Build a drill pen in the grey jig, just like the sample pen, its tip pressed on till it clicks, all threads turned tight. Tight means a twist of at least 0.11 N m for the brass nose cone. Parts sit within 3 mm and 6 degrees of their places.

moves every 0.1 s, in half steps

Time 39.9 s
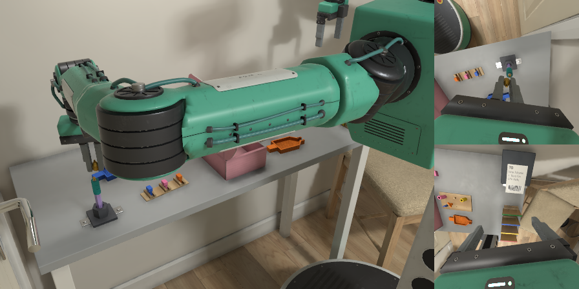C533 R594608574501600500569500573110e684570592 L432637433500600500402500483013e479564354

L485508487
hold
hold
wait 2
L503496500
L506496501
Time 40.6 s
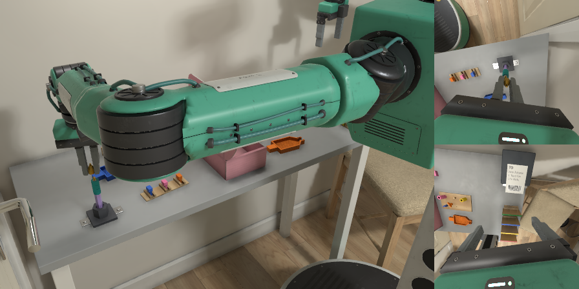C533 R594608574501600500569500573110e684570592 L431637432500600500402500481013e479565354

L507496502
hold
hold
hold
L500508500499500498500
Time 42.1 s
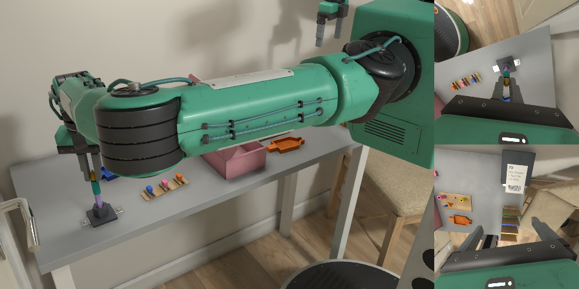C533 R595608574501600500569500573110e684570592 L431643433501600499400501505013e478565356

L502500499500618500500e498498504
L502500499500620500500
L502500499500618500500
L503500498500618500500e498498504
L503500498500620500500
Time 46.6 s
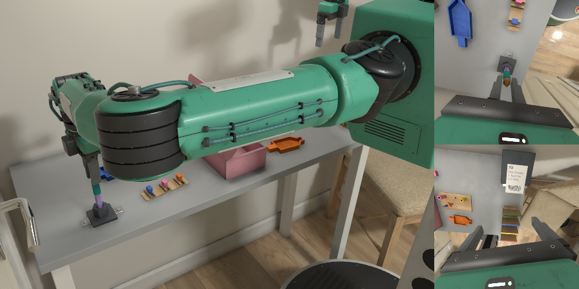C533 R594608574501600500569500573110e684570592 L431643433502600500567499426020e478566355

L502498499498380501500
L502498499498378501500e498498504
L503498500500378500500
L503496500500380500500
L503498498498380501500e498496504
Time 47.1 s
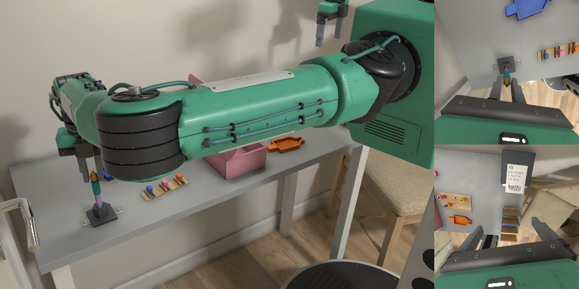C533 R595608574501600500569500573110e684570592 L431643433501600500596499528020e478566355

L502498499498380501500
L501498502500380500500
L503500500500378500500e498496504
L502498499500378500500
L502496499500380500500
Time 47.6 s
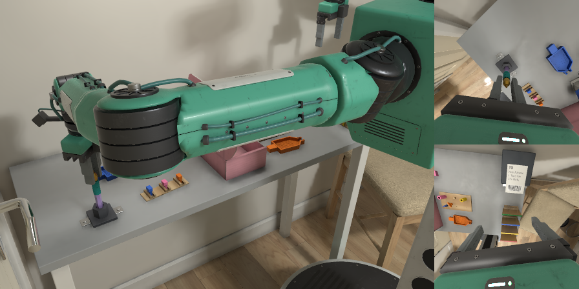C533 R594608574501600500569500573110e684570592 L431643433501600499516501599020e478565356

L502498499500380500500
L502498499498380501500e498496504
L502498499498378501500
L503496500500378500500
L502498499500380500500e498496504
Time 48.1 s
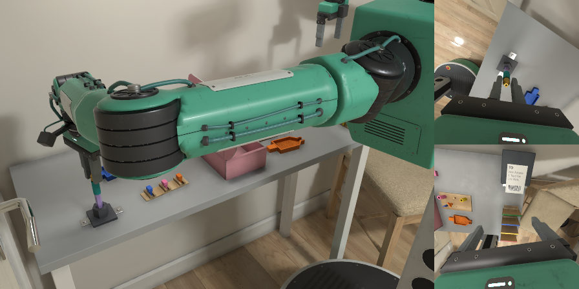C533 R595608574501600499569500573110e684570592 L431643433501600499425502566020e478566356

L502498499498380501500
L502498499498380501500
L502498499498388501479e498496504
L502498499501428502500
L503498500501474502500
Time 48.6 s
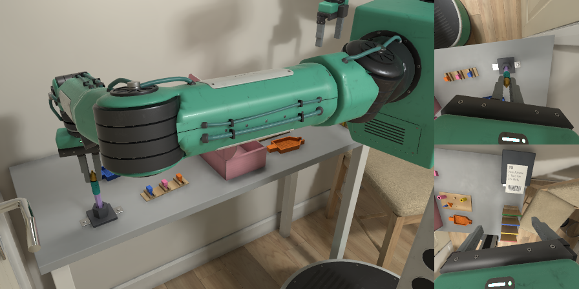C533 R594608574501600500569500573110e684570592 L431643433502600499403501475013e478565356

L503498500500496500500
L503498500500508500500
L502498499500550500500
L502498499500596500500
L503498500502616499500e498498504
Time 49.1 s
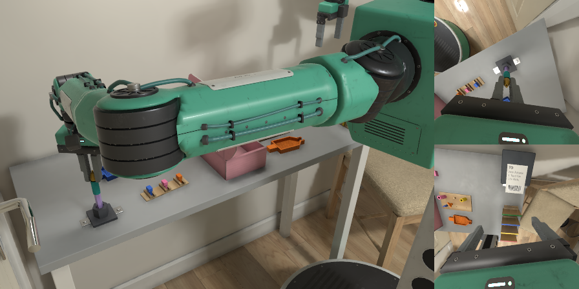C533 R595608574501600500569500573110e684570592 L431643433501600498402501520013e478566356

L503498500502620499500
L503498500502620499500
L502498499502620499500e498498504
L502498499500622500500
L504498499500622500500
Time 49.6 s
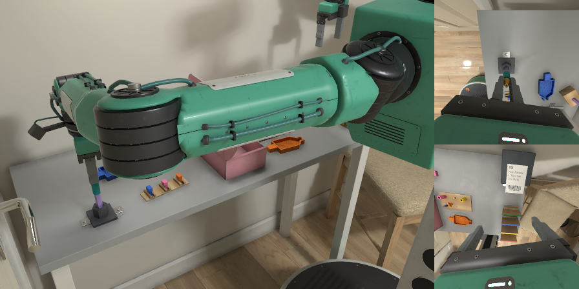C533 R595608574501600500569500573110e684570592 L431643433500600499476501597013e478565356

L504498499500620500500
L502498499499620498500e498496504
L502498499499622498500
L502498499499622498500
L503498498500620500500e498496504
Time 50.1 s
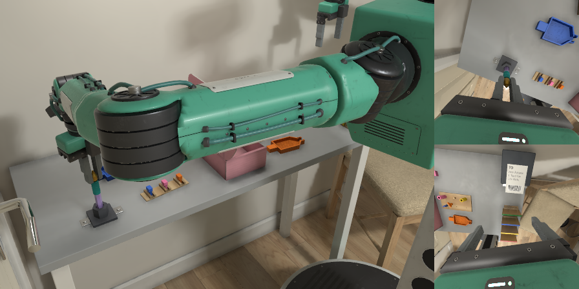C533 R595608574501600499569500573110e684570592 L431643433501600500569500572013e478566355

L503498498500620500500
L502498499500620500500
L502498499500622500500
L502498499500622500500e498496504
L502498499500620500500
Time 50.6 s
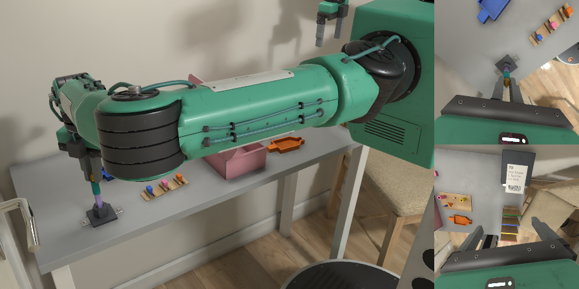C533 R595608574501600500569500573110e684570592 L431643433501600500591499459013e478566355

L502498499500620500500
L502498499500622500500
L502498499500622500500e498498504
L502498499500620500500
L502498499500620500500e498496504
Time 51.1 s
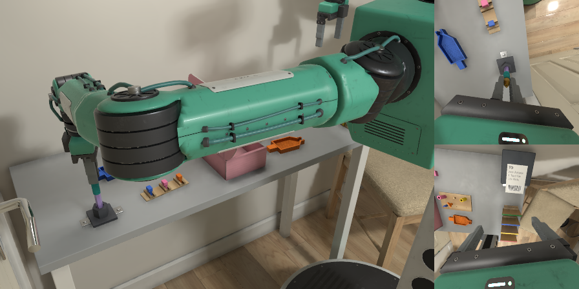C533 R595608574501600500569500573110e684570592 L431643433502600499503499400013e478566356

L502498499500620500500
L502498499500620500500
L502498499502614499500e498496504
L502498499502572499500
L502498499500526500500
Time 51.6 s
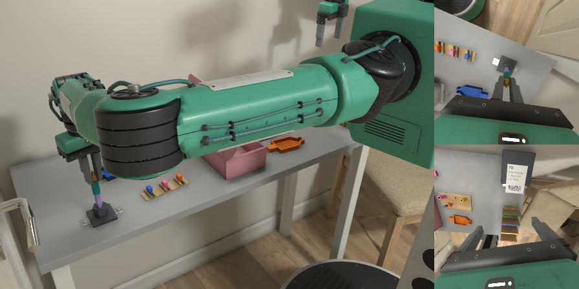C533 R594608574501600500569500573110e684570592 L431643433502600499426501433013e478566356

hold
hold
L502498499500500500510
L502498499500500500507
hold
hold
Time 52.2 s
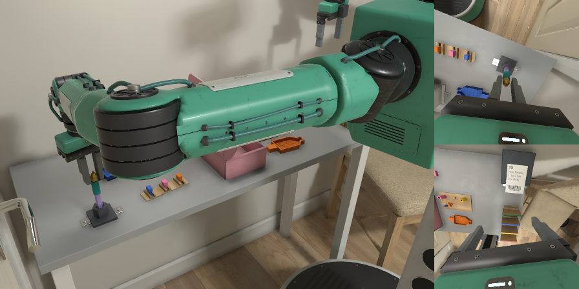C533 R594608574501600500569500573110e684570592 L431643433502600499425501434020e478566356

L503496500500474500500
L503496500498426501500
L502498499498392501500
L502498499500380500500e498498504
L503498498500378500500
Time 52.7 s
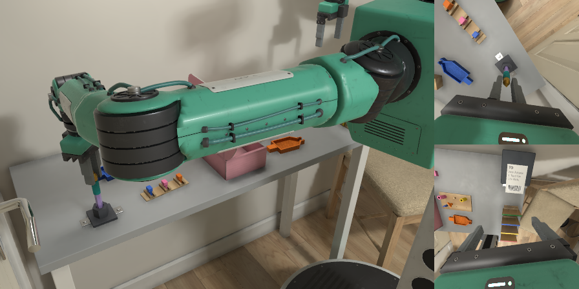C533 R594608574501600500569500573110e684570592 L431643433502600499484500401020e478566356

L502498499498380501500
L502498499498380501500e498496504
L503498500498378501500
L503498500498378501500
L502498499500380500500e498498504
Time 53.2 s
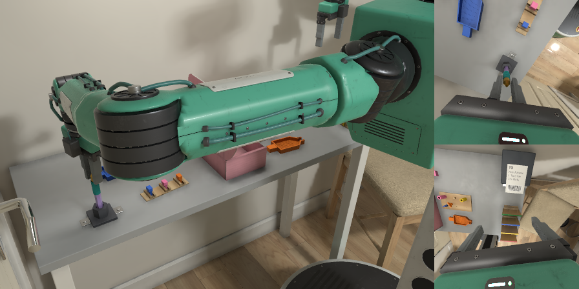C533 R595608574501600500569500573110e684570592 L431643433501600500575499434020e478566356

L502496499500380500500
L503496500498380501500
L503500500498380501500e498496504
L502498499500378500500
L502498499500378500500
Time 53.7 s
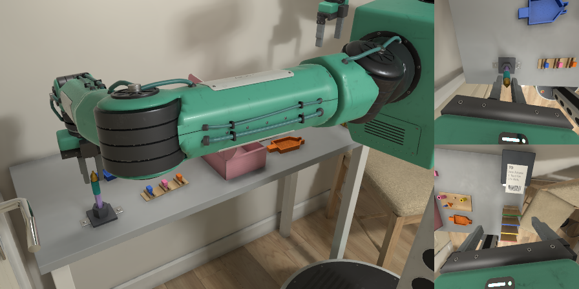C533 R594608574501600500569500573110e684570592 L431643433501600500587499549020e478566356

L502498499500380500500
L503498500498380501500e498494504
L503498500498380501500
L503496500500380500500
L502498499500378500500e498496504
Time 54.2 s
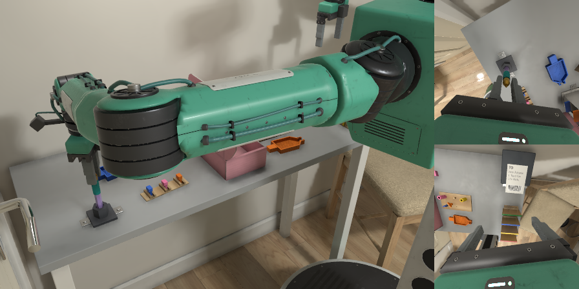C533 R595608574501600499569500573110e684570592 L431643433501600499494501600020e478566356

L500498497500378500500
L502498499498380501500
L502498499498380501500e498498504
L503498500498380501500
L502498499501378502500
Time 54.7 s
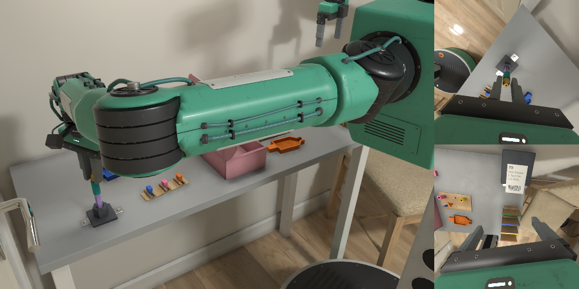C533 R595608574501600500569500573110e684570592 L431643433501600498408502538020e478565356

L502498499501378502500e498496504
L502498499500406500479
L503496500500454500500
hold
hold
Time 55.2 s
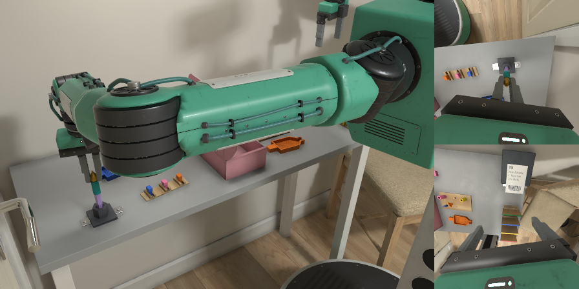C533 R594608574501600500569500573110e684570592 L431643433502600499404501473013e478565356

L502498499500528500500
L502498499500574500500
L502498499500608500500
L502498499500620500500e498496504
L502498499500620500500
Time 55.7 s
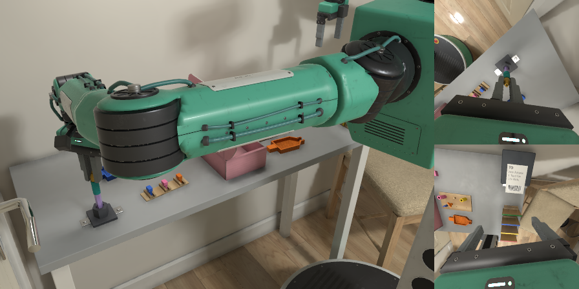C533 R595608574501600500569500573110e684570592 L431643433501600499409501541013e478565356

L502498499500620500500
L502498499500620500500
L502498499500622500500e498498504
L502498499500622500500
L502498499500620500500
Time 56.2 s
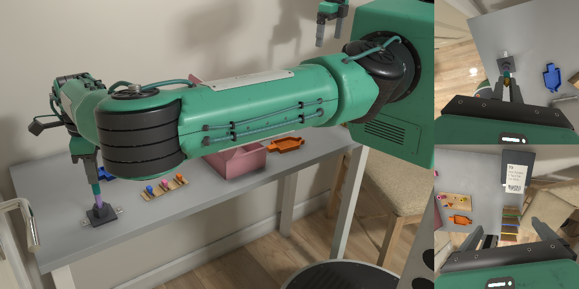C533 R595608574501600500569500573110e684570592 L431643433501600500498500600013e478566355

L502498499500620500500e498496504
L502498499500622500500
L502498499498622501500
L502498499498620501500
L502498499500620500500e498496504
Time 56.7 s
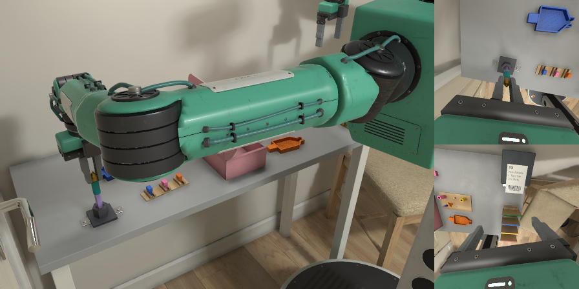C533 R595608574501600500569500573110e684570592 L431643433501600500583499555013e478566355

L502498499500622500500
L502498499500622500500
L502498499500620500500e498498504
L502498499500620500500
L502498499500620500500
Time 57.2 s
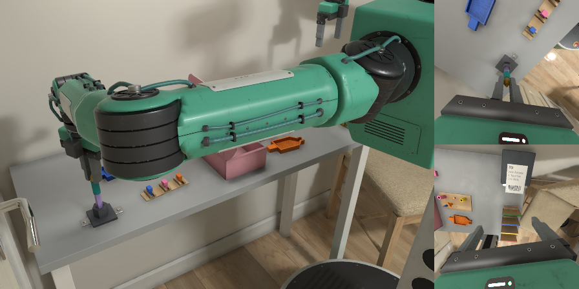C533 R595608574501600500569500573110e684570592 L431643433502600500586499449013e478566356

L502498499500622500500e498498504
L502498499501622502500
L502498499501620502500
L502498499500620500500e498494504
L502498499500620500500
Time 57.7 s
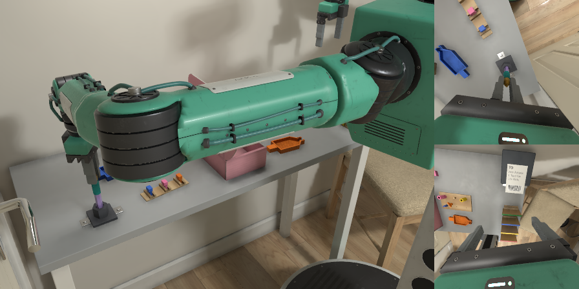C533 R595608574501600500569500573110e684570592 L431643433502600499481500402013e478566356

L502498499500622500500
L502498499500594500500
L502498499500546500500
hold
hold
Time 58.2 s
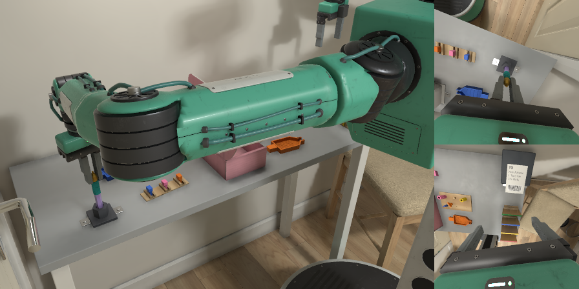C533 R595608574501600499569500573110e684570592 L431643433502600499425501434013e478567356

L502498499500500500510
L502498499500500500507
hold
hold
L502498499500492500500
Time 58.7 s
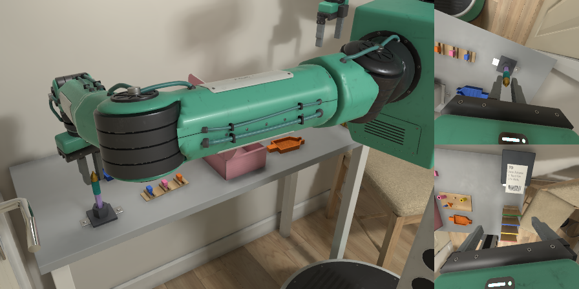C533 R594608574501600500569500573110e684570592 L431644433502600499425501434020e478567356

L502498499500452500500e498496504
L503498500500406500500
L503498500498386501500
L502498499498382501500e498496504
L502498499498380501500
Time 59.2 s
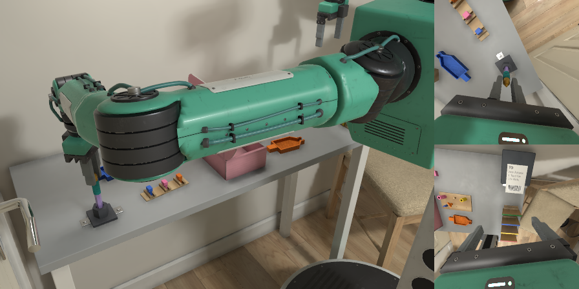C533 R594608574501600500569500573110e684570592 L431644433502600499494499400020e478566356

L503496500500380500500
L503498498500382500500e498498504
L503498498498382501500
L503498500498380501500
L503498500500380500500
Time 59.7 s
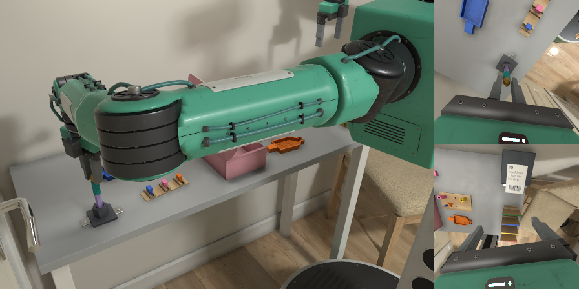C533 R595608574501600500569500573110e684570592 L431644433501600500587499450020e478566355

L500498500500382500500e496494508
L502498499500382500500
L502496499498380501500
L503498498498388501479
L503498500500430500500
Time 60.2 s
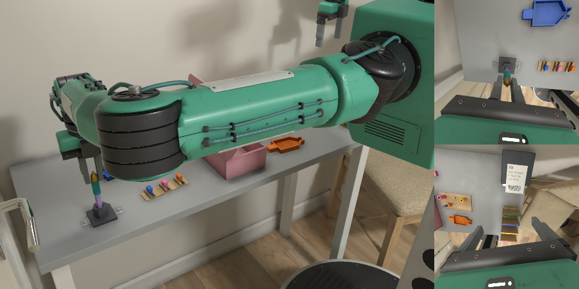C533 R595608574501600500569500573110e684570592 L431643433500600499585500553014e478566355

hold
L502498499500496500500
L502498499500508500500
L503498500500550500500e498494504
L503498500500594500500
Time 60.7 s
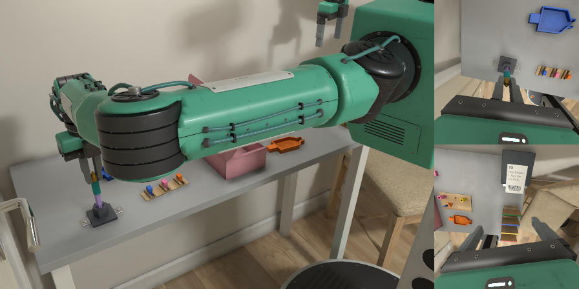C533 R594608574501600500569500573110e684570592 L431643433501600499587500550013e478566355

L502498499502616499500
L502498499502618499500e498498504
L502498499502602499500
L503498500500582500500
L503498500500572500500
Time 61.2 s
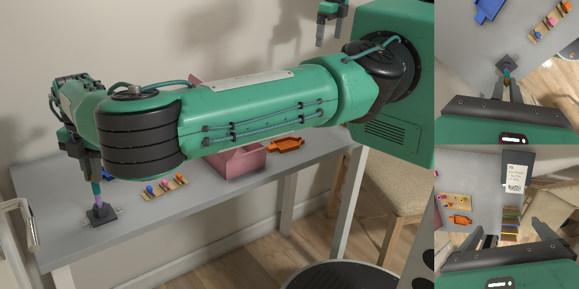C533 R595608574501600500569500573110e684570592 L431644433501600500591499458013e478566356

L502498499500572500500
L502498499502572499500e498496504
L502498499502568499500
L502498499500550500500
L503498500500534500500
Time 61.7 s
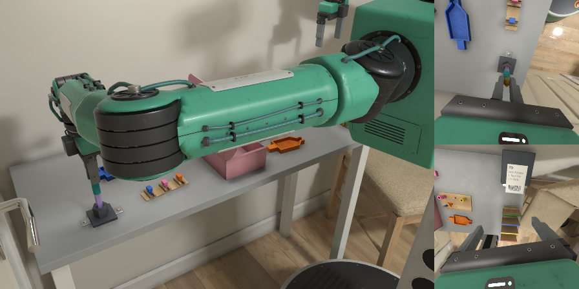C533 R595608574501600500569500573110e684570592 L431644433502600500551499414013e478566356

L502498499500526500500
L502498499500498500500
L502498499500488500500
hold
hold
hold
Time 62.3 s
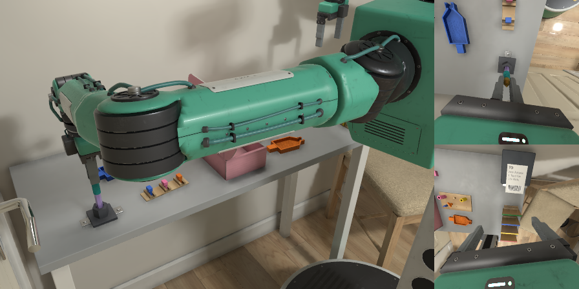C533 R595608574501600500569500573110e684570592 L431644433502600500547499412013e478566356

L503498500500516500500
L504498499500532500500
L504498499500540500500
L504498499500538500500
L504498499500524500500
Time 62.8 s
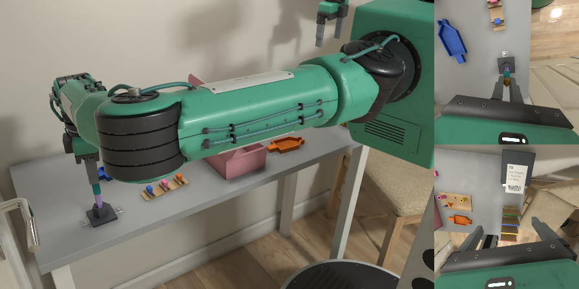C533 R594608574501600500569500573110e684570592 L431644433501600500524499403013e478567355

L502498499500510500500
L502498499
hold
L503498500500496500500
L503498500500472500500
